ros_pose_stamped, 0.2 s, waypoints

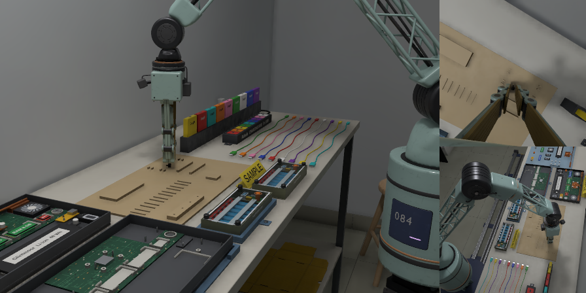R 622 -485 868, 0 0 -100, -66 -76 0, 17. Base. Camera 1403 696 1299, -61 -74 -28, -78 63 2
pose: {position: {x: 0.6222, y: -0.4854, z: 0.8679}, orientation: {x: 0.937, y: -0.350, z: -0.001, w: 0.002}}
gripper: {position: 0.0167}
base: {forward: 0.0000, left: 0.0000, turn_left: 0.000}

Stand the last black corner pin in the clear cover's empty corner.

pose: {position: {x: 0.6222, y: -0.4854, z: 0.8608}, orientation: {x: 0.934, y: -0.356, z: -0.001, w: 0.002}}
base: {forward: -0.0001, left: 0.0000, turn_left: 0.000}
